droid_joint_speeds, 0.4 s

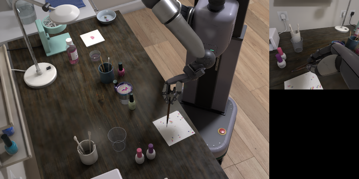R joints 143 11 51 127 86 86 23, 452 -53 140, 72 7 -69, 8 -100 -2, 0, tips 12 33 104, 20 47 105, 5 45 104, -8 35 50. Torso joints 607. Camera 1202 167 1120, -59 -28 -76, -38 92 -5

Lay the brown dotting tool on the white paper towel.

[-0.54, -0.73, -0.30, -0.19, -0.28, 0.26, 1.11, 1.00, 0.000, 0.000, 0.000, 0.000, 0.000, 0.000, 0.000, 0.000, 0.000, 0.000, 0.000, 0.000, 0.000]
